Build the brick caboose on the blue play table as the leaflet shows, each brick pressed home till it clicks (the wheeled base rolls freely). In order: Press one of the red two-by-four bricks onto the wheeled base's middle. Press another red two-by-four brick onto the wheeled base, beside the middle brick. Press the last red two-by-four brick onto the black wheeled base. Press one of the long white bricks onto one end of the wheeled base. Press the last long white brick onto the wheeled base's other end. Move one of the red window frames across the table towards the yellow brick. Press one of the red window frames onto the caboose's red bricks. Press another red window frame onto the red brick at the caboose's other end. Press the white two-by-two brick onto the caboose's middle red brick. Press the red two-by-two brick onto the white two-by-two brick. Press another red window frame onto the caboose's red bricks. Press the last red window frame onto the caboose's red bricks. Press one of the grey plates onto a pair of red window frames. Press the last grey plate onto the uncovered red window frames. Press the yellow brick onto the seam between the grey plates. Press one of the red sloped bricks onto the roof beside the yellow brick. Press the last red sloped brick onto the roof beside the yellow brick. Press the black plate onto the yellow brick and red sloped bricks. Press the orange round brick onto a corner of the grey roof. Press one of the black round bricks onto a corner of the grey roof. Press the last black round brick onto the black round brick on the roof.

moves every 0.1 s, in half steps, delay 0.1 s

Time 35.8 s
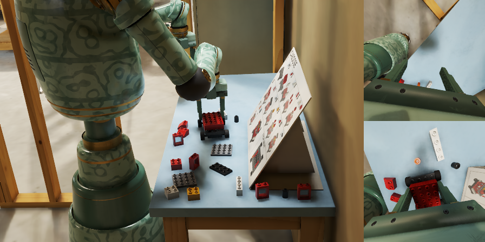C525 R513668606500600501600500506063e499608535 L490641664500600500592500539083e424597691

R500498496
hold
hold
hold
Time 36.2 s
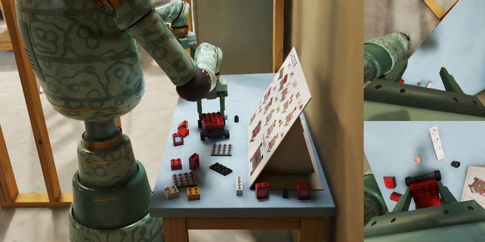C525 R513668605500600500600500506063e499608534 L490641665500600500592500539083e424597692

hold
hold
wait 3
R500498500500500500520
hold
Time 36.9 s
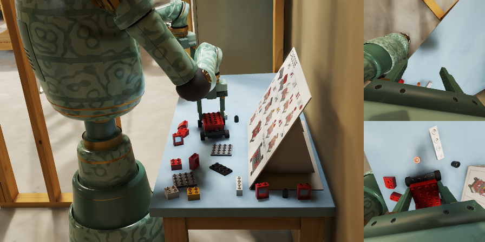C525 R513667605500600500600500506070e499608534 L490641665500600500592500539083e424597692

hold
hold
R499488498 L502494496500496500500
R499470498 L506486491500490500500
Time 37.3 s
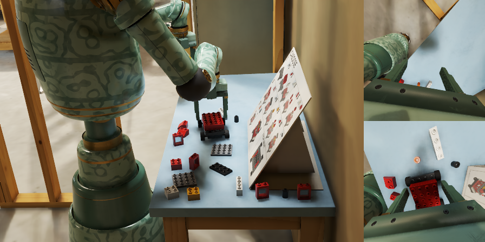C525 R513665605500600500600500506083e500608534 L490640664500600500591500541083e424597692

R501456494500504500500 L514482481500482500500
R502452485500508500500 L526488470500470500500
R503462460498520501500 L535494461500460500500
R506482427498538501500 L539496457500454500500
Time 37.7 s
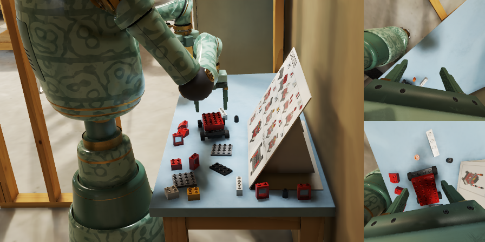C525 R513657601500600500600500498083e502607530 L495638659499600500581500558083e432596690

R511498401500550500500e484506408 L540498451499450498500e549508469
R513502385500558500500e478502393 L542500450499450498500e549508465
R513502378498562501500 L540508451500450500500e546508461
R513502378499564503500 L541518453500450500500
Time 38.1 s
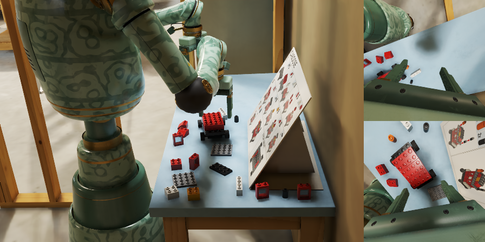C525 R516657575500600500588500453083e498607509 L505639647499600500550500586083e442598683

R512502377499564503500 L541534453502450499500
R513502378498562501500 L540546451501450497500
R514500380498562501500 L540554451499450498500
R513500378500562500500 L541560453499450498500
